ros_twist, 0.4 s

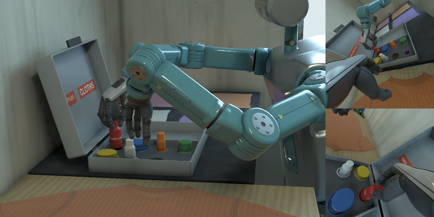R 687 27 107, 7 -1 -100, 85 52 5, 14, tips 15 31 125, 22 59 126, 5 62 126. L 604 316 153, 0 1 -100, -34 94 1, 60, tips 15 -9 124, 21 -83 126, 4 -84 126. Base. Camera 571 1521 540, -2 -97 -25, -100 3 -3

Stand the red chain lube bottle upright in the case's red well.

right_twist: {linear: {x: 0.000, y: 0.001, z: -0.032}, angular: {x: 0.00, y: 0.00, z: 0.00}}
right_gripper: {position: 0.000}
right_thumb: {thumb_x: 0.000, thumb_y: 0.000, thumb_z: 0.000}
right_index: {index_x: 0.000, index_y: 0.000, index_z: 0.000}
right_middle: {middle_x: 0.000, middle_y: 0.000, middle_z: 0.000}
left_twist: {linear: {x: 0.000, y: 0.000, z: 0.000}, angular: {x: 0.00, y: 0.00, z: 0.00}}
left_gripper: {position: 0.060}
left_thumb: {thumb_x: 0.000, thumb_y: 0.000, thumb_z: 0.000}
left_index: {index_x: 0.000, index_y: 0.000, index_z: 0.000}
left_middle: {middle_x: 0.000, middle_y: 0.000, middle_z: 0.000}
cmd_vel: {linear: {x: 0.000, y: 0.000}, angular: {z: 0.000}}
